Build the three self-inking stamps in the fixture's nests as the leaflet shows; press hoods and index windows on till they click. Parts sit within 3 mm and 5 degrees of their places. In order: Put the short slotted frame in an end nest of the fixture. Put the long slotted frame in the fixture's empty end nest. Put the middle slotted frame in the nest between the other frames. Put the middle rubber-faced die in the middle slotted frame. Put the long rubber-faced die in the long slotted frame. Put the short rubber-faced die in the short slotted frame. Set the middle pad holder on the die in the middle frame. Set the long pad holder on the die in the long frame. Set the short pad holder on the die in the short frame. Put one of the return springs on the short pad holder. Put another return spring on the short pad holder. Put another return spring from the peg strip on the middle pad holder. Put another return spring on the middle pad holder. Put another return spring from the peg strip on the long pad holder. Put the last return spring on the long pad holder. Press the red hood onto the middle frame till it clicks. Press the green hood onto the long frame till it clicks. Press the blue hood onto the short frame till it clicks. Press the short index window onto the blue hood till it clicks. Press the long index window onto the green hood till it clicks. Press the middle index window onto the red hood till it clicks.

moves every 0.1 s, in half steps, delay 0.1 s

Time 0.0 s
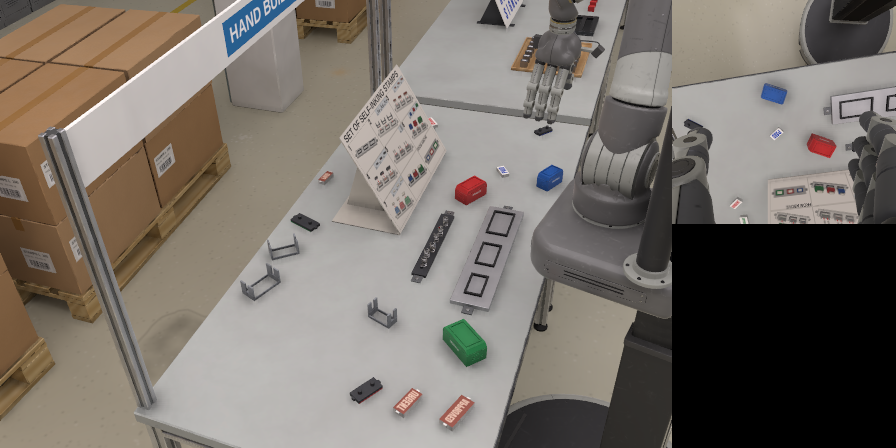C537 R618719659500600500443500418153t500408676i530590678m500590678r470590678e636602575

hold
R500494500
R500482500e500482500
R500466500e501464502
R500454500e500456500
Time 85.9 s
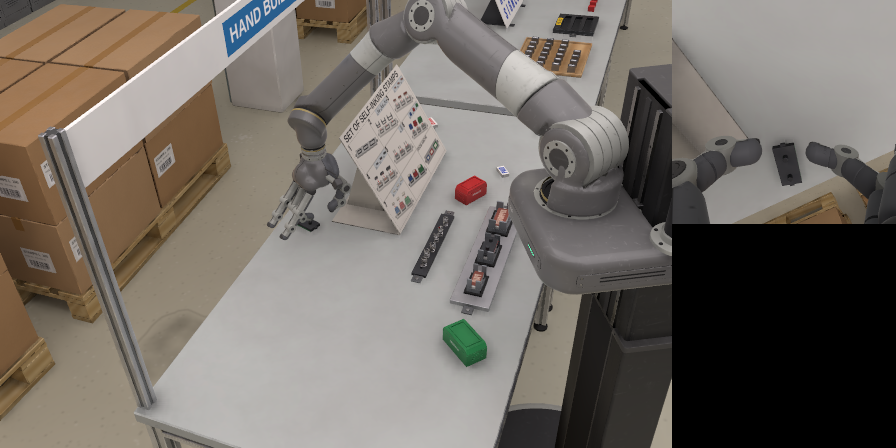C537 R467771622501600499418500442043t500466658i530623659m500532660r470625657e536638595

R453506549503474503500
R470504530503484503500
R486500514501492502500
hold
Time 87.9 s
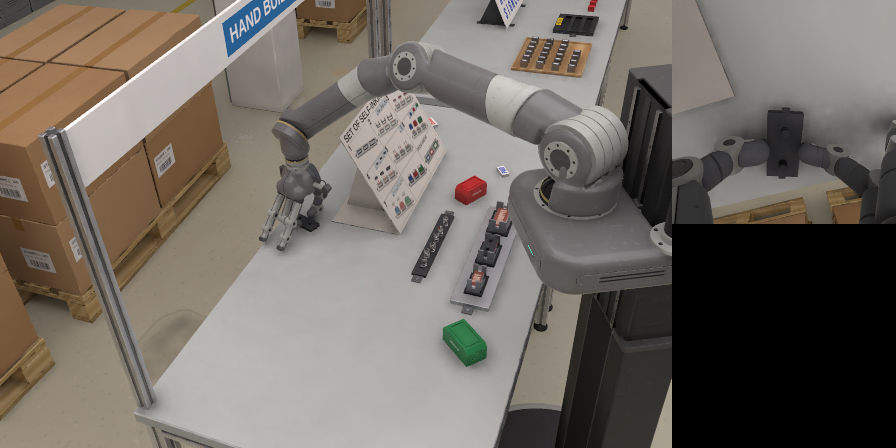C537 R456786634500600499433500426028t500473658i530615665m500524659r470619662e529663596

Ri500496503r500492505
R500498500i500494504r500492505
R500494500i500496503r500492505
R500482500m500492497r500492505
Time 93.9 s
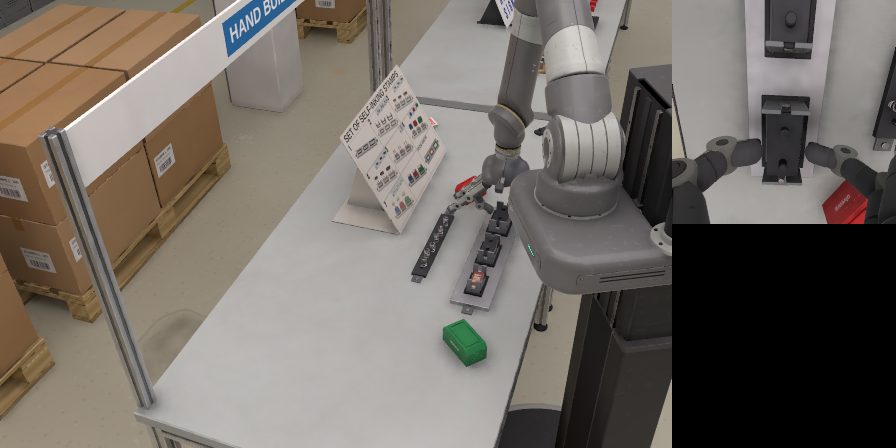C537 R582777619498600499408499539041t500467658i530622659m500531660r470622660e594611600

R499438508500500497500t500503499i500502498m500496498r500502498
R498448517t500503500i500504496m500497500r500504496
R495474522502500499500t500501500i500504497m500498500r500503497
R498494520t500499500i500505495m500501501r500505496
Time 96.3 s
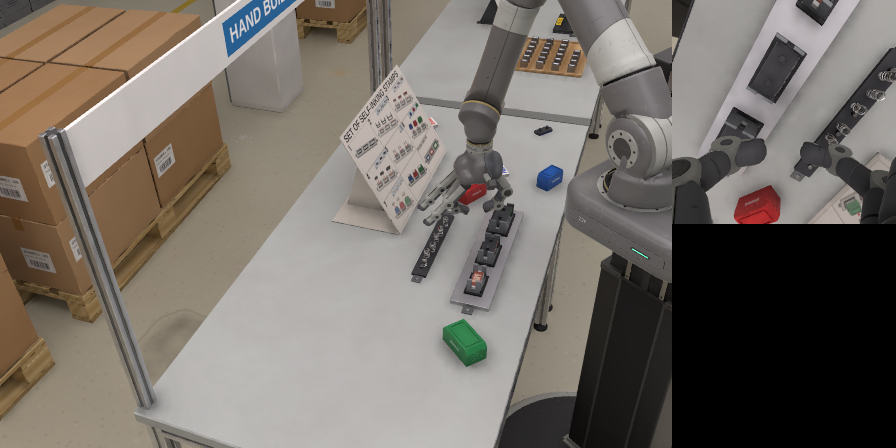C537 R564765606500600500401500487033t500470658i530624658m500526660r470625657e592603588

B487500493
B475500485
B465500477
R505500503 B456501470
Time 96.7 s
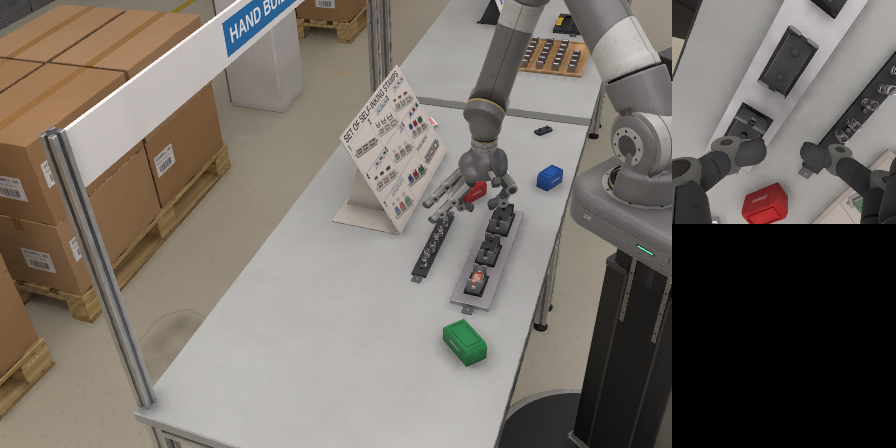C537 R569765611500600501401500489033t500471658i530624658m500526660r470625657e598603592

R503500500500502500500 B448502465
B442502463
B437502461
B435502459
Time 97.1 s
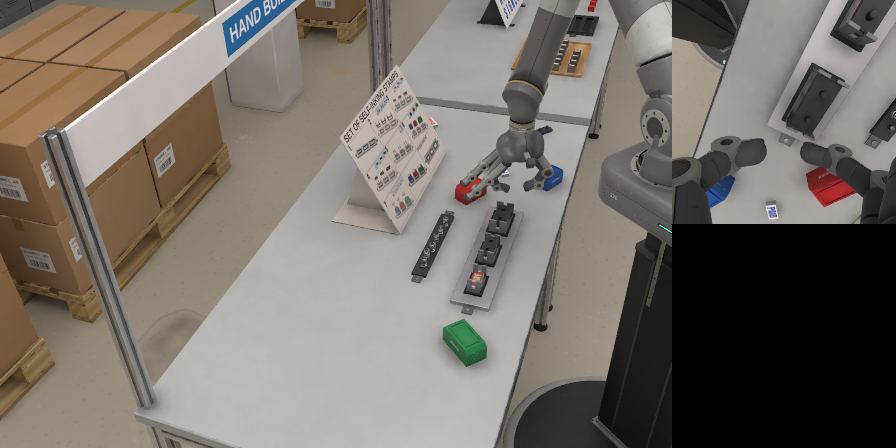C537 R596765629500600500400500499033t500471658i530624658m500526660r470625657e622603607

B435503459
R500500500 B437503460
B441502465
B447502469
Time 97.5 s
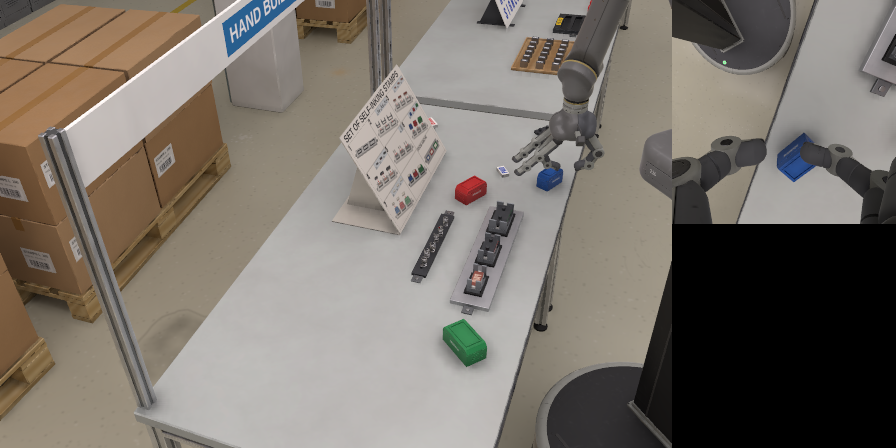C537 R633765649500600500401500512033t500471658i530624658m500526660r470625657e656603624

B455501472
B464501478
R496498498 B474501484
R496498498 B485501491
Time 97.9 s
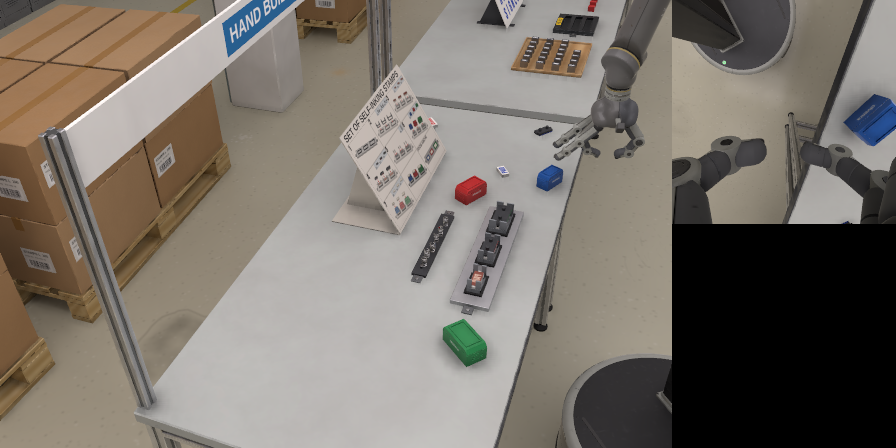C537 R660765660500600500402500521033t500471658i530624658m500526660r470625657e680603633

R496500498
hold
hold
hold
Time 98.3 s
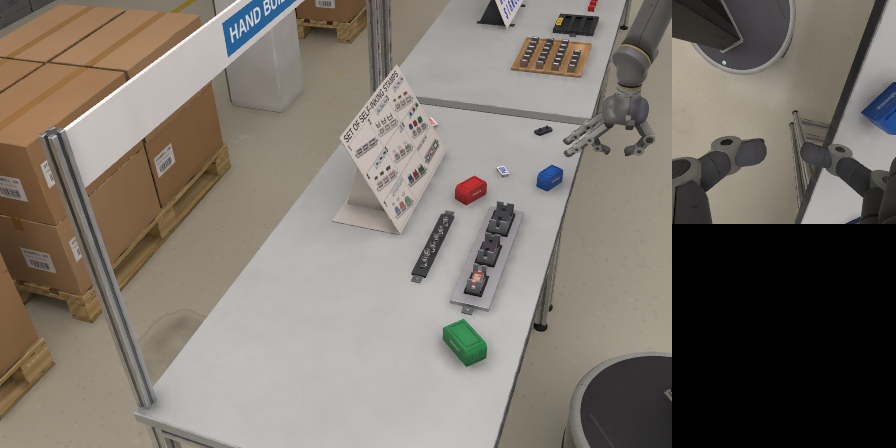C537 R665765662500600500402500522033t500471658i530624658m500526660r470625657e685603635

hold
hold
R493502514500506500500 B500500500
R485504536500512500500
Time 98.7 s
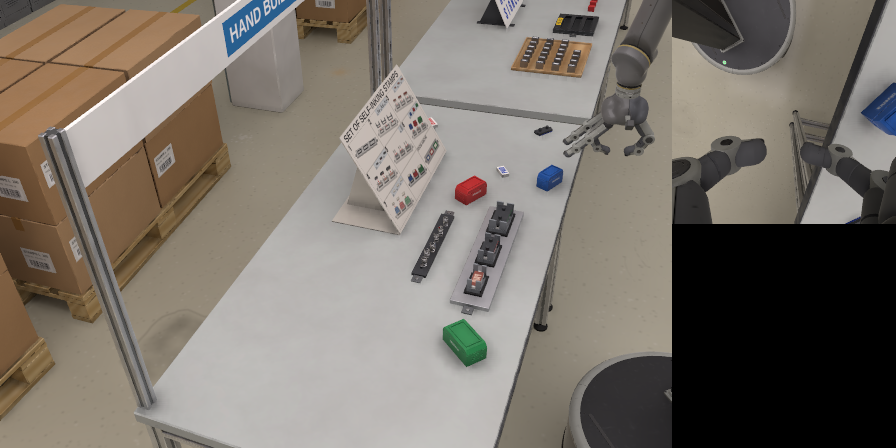C537 R665765662500600500402500522033t500471658i530624658m500526660r470625657e685603634

R474506566500522500500
R463510593500532500500
R454512611500538500500
R450512619500542500500
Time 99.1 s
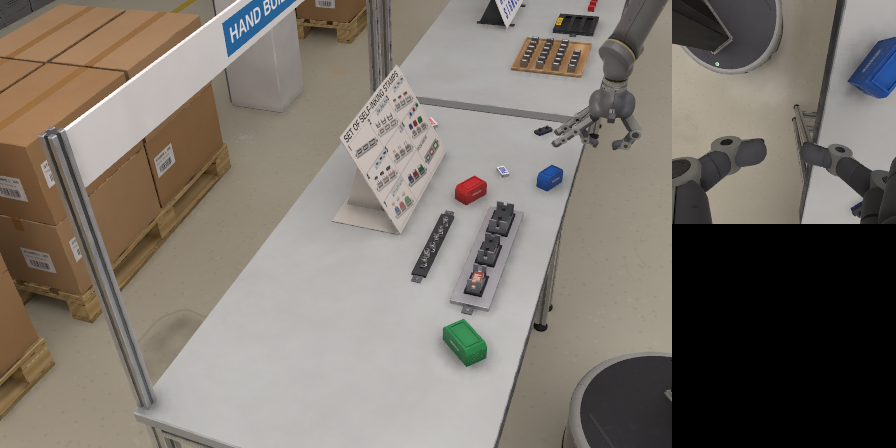C537 R659766675500600500407500538033t500471658i530624658m500526660r470625657e683608639

R450512622501542502500
R450512622503542500500
R452512620503542500500
R452512618503540500500e471580534
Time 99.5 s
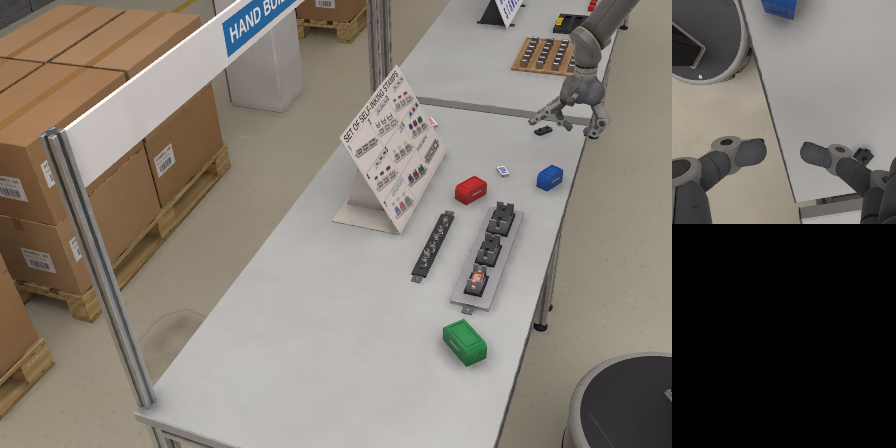C537 R648769702501600499425501566033t500471658i530624658m500526660r470625657e677623648

R456510607503536500500
R461508594503532500500
R469508575504526502500
R478506552504518502500
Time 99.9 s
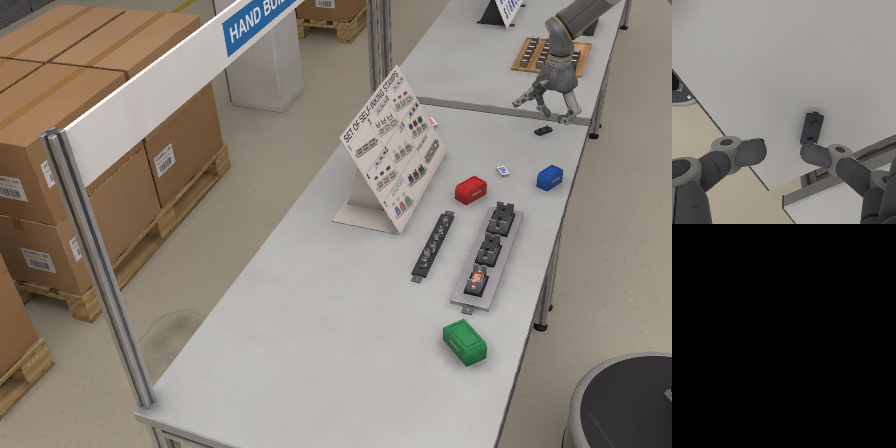C537 R638771726501600499447501585033t500471658i530624658m500526660r470625657e669641655

R490502529
R498500510503502500500
hold
hold
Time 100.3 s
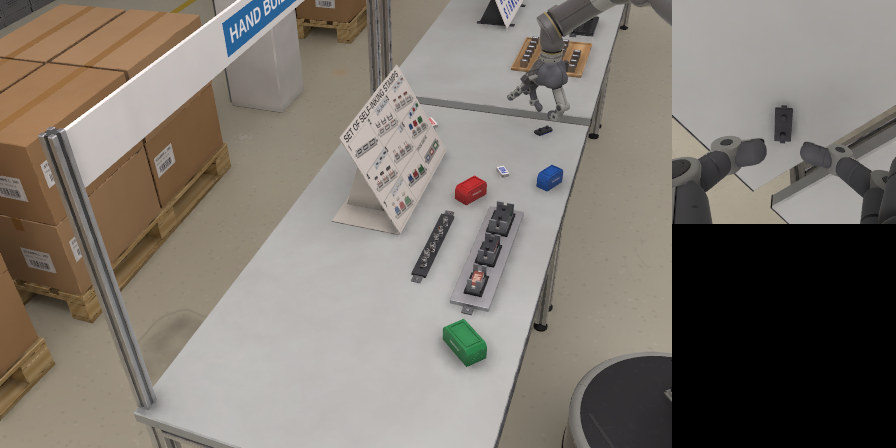C537 R635772733500600500454500589033t500471658i530624658m500526660r470625657e667649657

R501504502
R503532503
R504558502500498500500
R503552500
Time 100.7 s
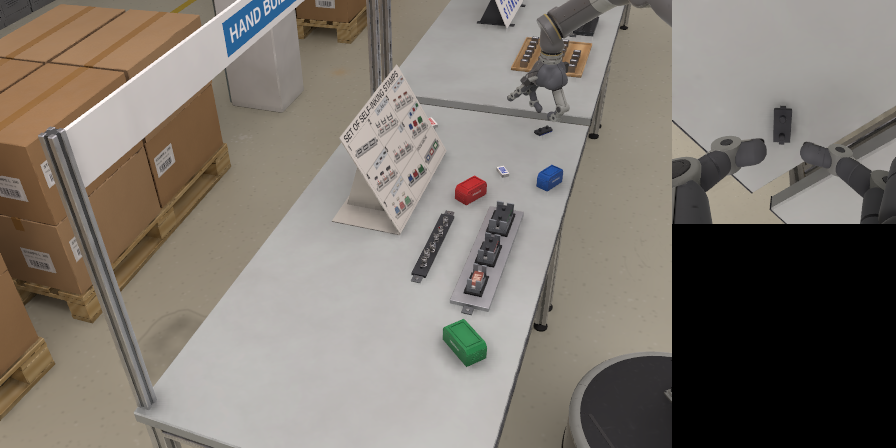C537 R635775733500600501454500589033t500471658i530624658m500526660r470625657e667651657

R500528500
R500520500
R500520500t500505500m500496500
R500518500t500512500m500488500
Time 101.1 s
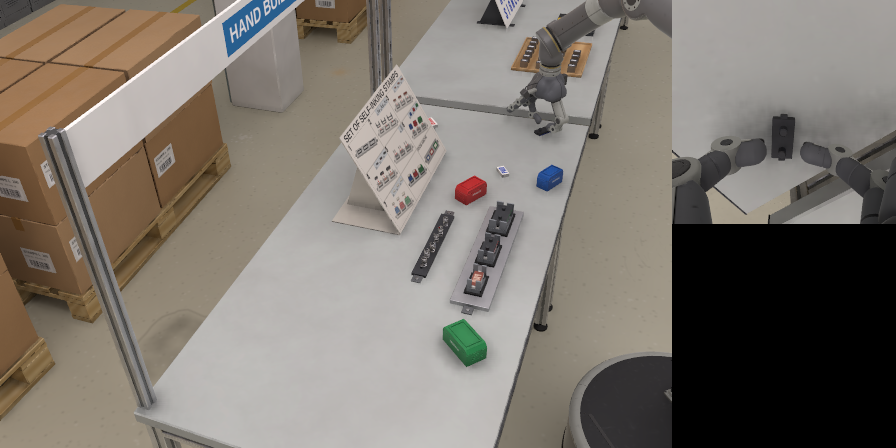C537 R635783734500600501454500589033t500471658i530624658m500526660r470625657e666658658

R498510501t500512500
Rt500510500m500494500
Rt500499499i500500499m500498499r500499501
Rt500500497i500497502m500495496r500496503
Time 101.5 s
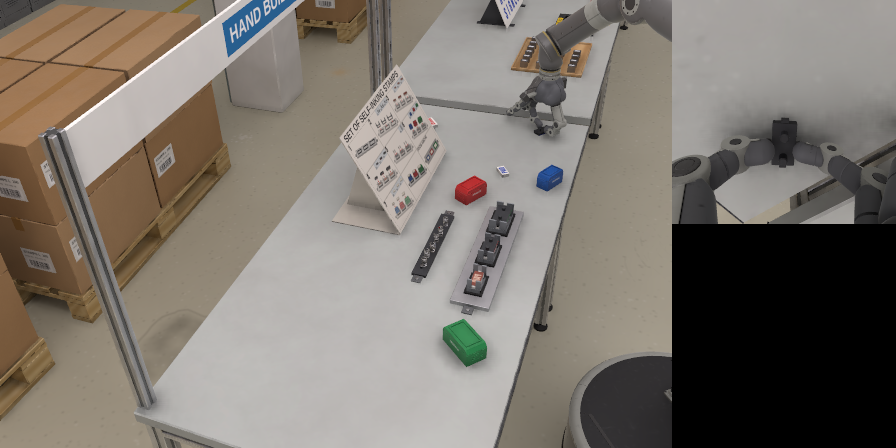C537 R635786734500600501453499589017t500479659i530624658m500519661r470625657e666660658

Rt500501496i500493506m500492495r500492506
Ri500493506r500493506
Rt500505497i500494505m500493497r500492506
Rt500505498i500494504r500492506
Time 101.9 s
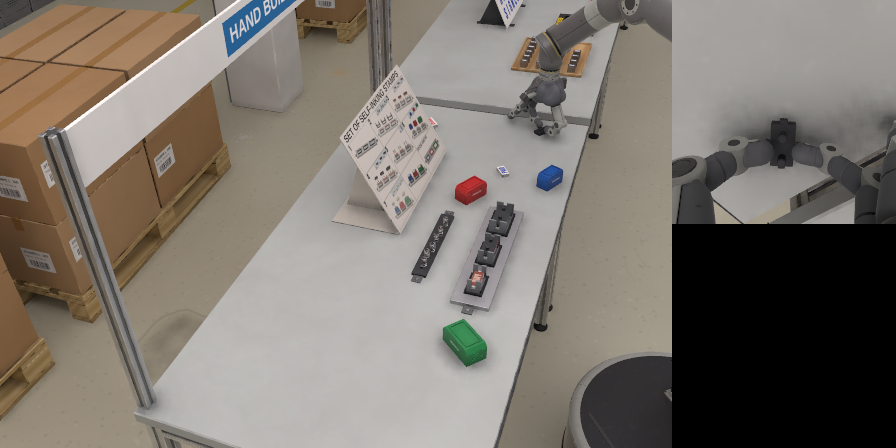C537 R635786734500600501453500589018t500477658i530615665m500518659r470618662e666660658

R502498499r500492506
R502494499i500497502r500492505
R500482497i500499501r500492505
R498466494r500492505
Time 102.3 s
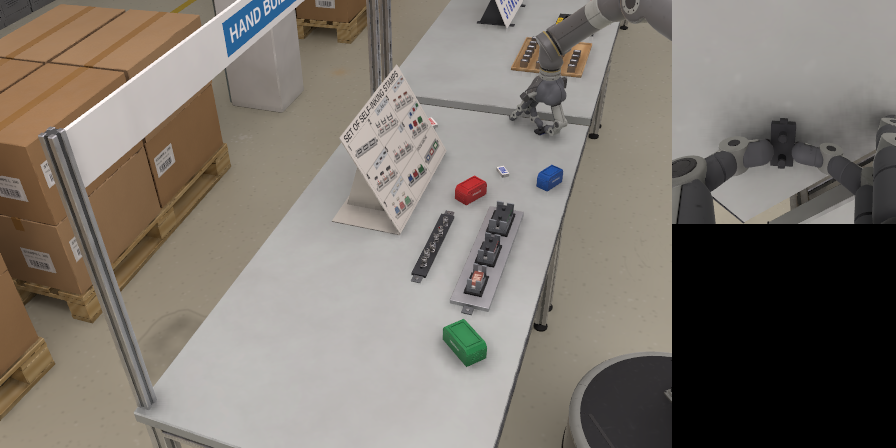C537 R635786734500600501453499589018t500477658i530608670m500518659r470610669e666659658

R488444476499496498500r500492504
R476432449499490498500
R462438420500488500500
R453456399498488501500r500495502
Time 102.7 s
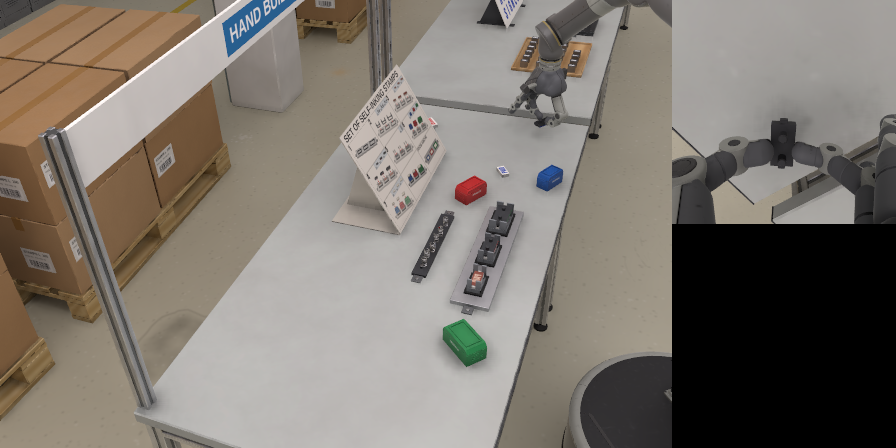C537 R633775728500600501450499587018t500477658i530608670m500518659r470600674e665646655

R451472390497488500500e481424461
R448482387499488498500e475438461
R447488386499486498500
R447494386499486498500
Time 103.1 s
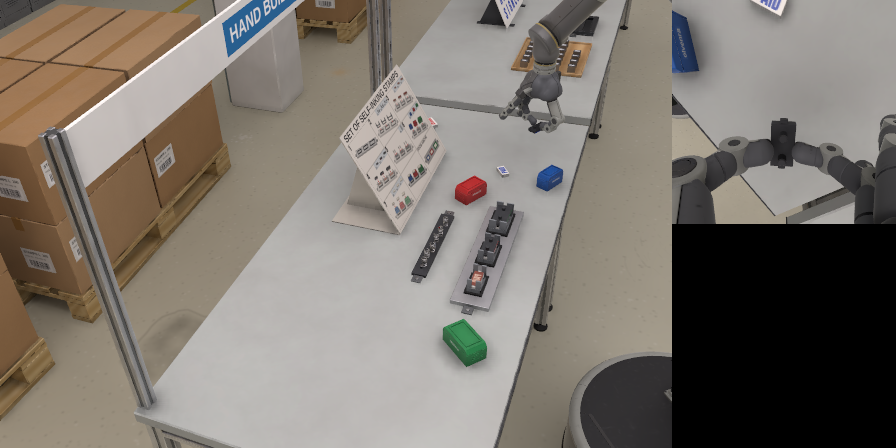C537 R622768705500600501442499582018t500477658i530608670m500518659r470595676e661628646

R448498387499488498500
R448500387497488500500
R448500387497488500500
R448500387499488498500
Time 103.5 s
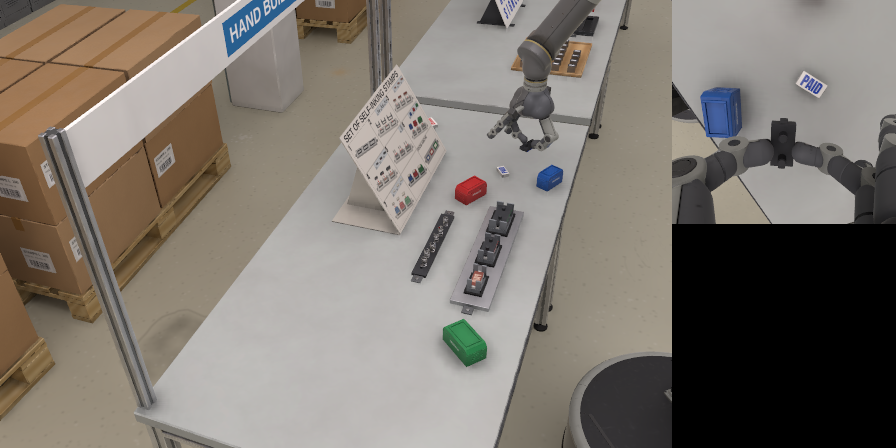C537 R610767679500600501435499576018t500477658i530608670m500518659r470595676e652619636

R447500386499486498500
R447500386500486500500
R447500386498488501500
R447500386497488500500
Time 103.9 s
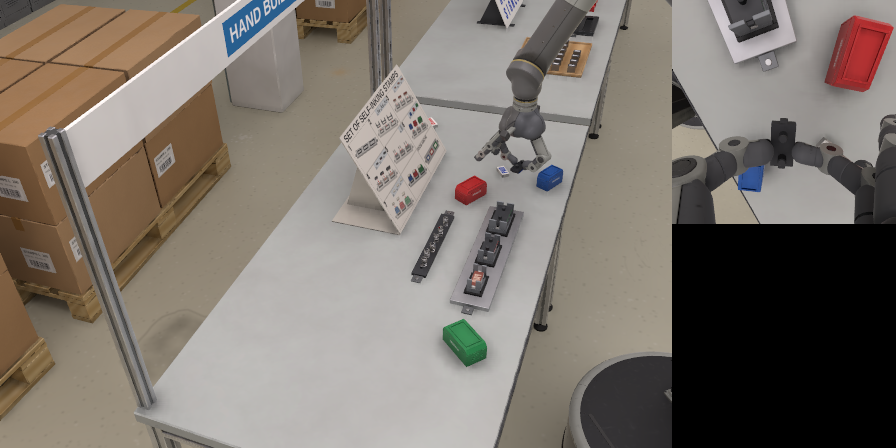C537 R599767654500600501427500569018t500477658i530608670m500518659r470595676e642614624

R448500387499488498500
R447500388500488500500e459494441
R447500386500486500500e462496441
R448500387500486500500e462498438
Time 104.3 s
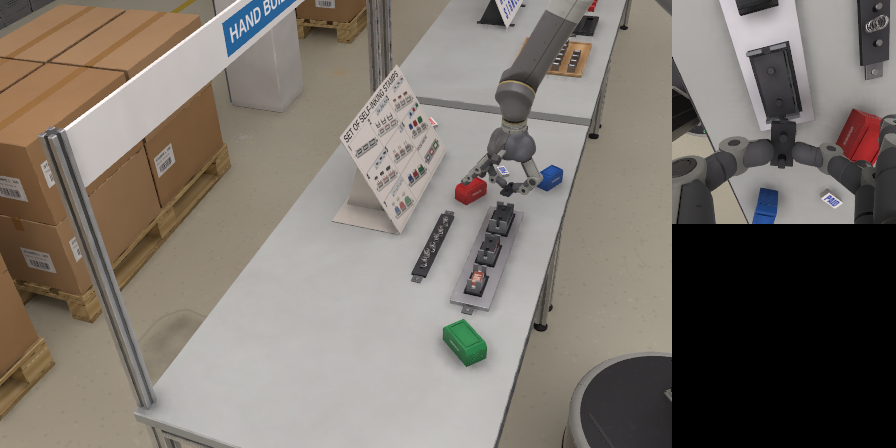C537 R587767628501600501421500562018t500477658i530608670m500518659r470595676e632612611

R448500387500488500500e462500435
R447500386498488501500
R447500386498486501500
R448500387500486500500
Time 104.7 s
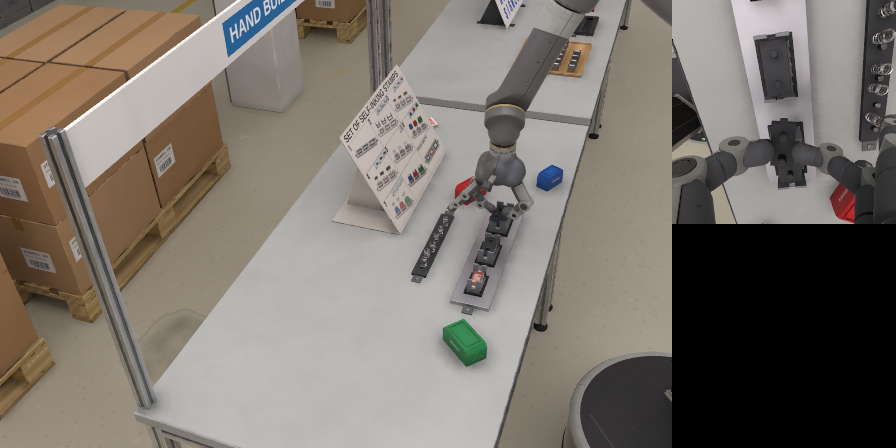C537 R576767603500600501416500554018t500477658i530608670m500518659r470595676e624612596

R448500387500488500500
R448502387500488500500
R452506395500488500500
R458510408498490501500
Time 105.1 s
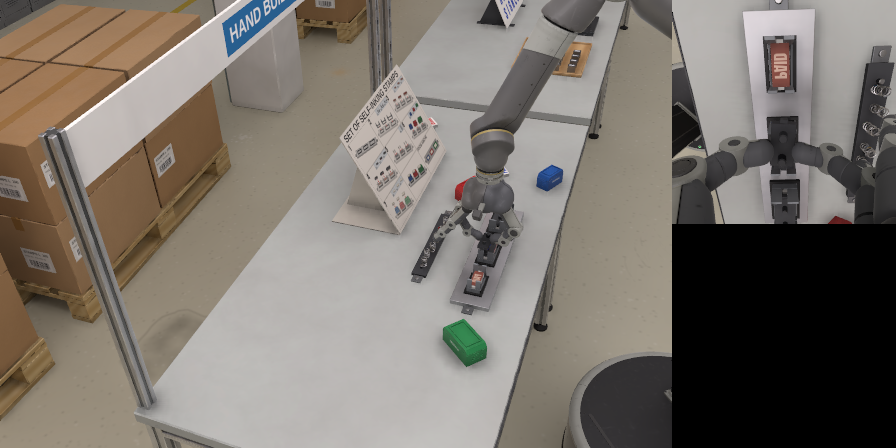C537 R565767578501600501411500545018t500477658i530608670m500518659r470595676e617615581

R472516438498492501500
R485518469
R494512489501498502500
hold
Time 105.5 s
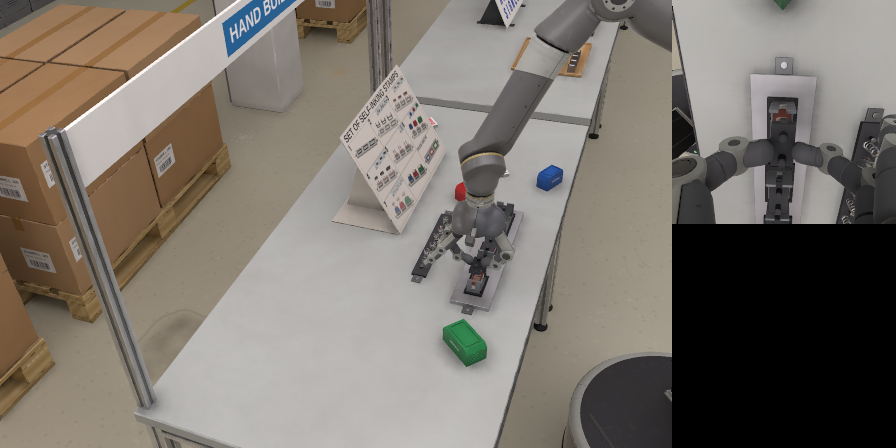C537 R558771563501600501408500540018t500477658i530608670m500518659r470595676e613620573

hold
hold
R503504500497500500500
R504510499496500501500
